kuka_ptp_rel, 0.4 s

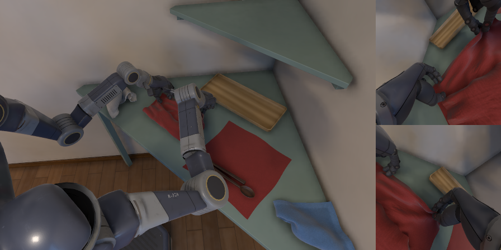R joints 13 56 -68 66 28 -63 39, 624 -23 43, 0 0 -100, 98 20 0, 0, tips 15 36 125, 24 49 125, 5 50 125, -10 43 56, -22 42 51. L joints 16 30 -25 78 15 -66 -4, 602 167 15, 3 0 -100, -98 22 -3, 29, tips 15 -24 124, 23 -69 125, 7 -69 125, -10 -40 66, -21 -39 59. Torso joints 553. Base. Camera 158 -403 776, 42 42 -81, 66 -75 -5

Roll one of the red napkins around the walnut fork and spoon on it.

R: PTP_REL {A1 -0.07, A2 0.04, A3 0.03, A4 -0.17, A5 0.07, A6 0.07, A7 -0.06}
L: PTP_REL {A1 -0.05, A2 0.06, A3 0.00, A4 -0.23, A5 0.02, A6 0.13, A7 0.00}
L: GRIP(17.7)
L: SET_thumb({thumb_x 0.0, thumb_y -5.1, thumb_z -0.4})
L: SET_index({index_x 0.0, index_y 6.4, index_z 0.5})
L: SET_middle({middle_x 0.5, middle_y 6.4, middle_z 0.5})
